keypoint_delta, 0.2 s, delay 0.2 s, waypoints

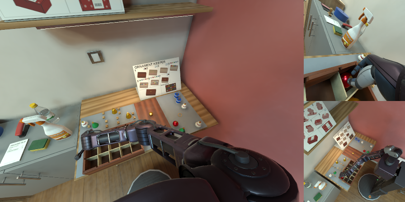R -369 629 208, -5 100 4, -80 -7 60, 4, tips 13 27 105, 13 52 105, 5 37 62, -8 34 55, -18 33 50. Base. Head -20 50. Camera 704, 0 77 64, 100 0 0

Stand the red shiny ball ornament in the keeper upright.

R498508500504500497496499502t500500500i500501499r500500500l500500500 B500500500 E502500
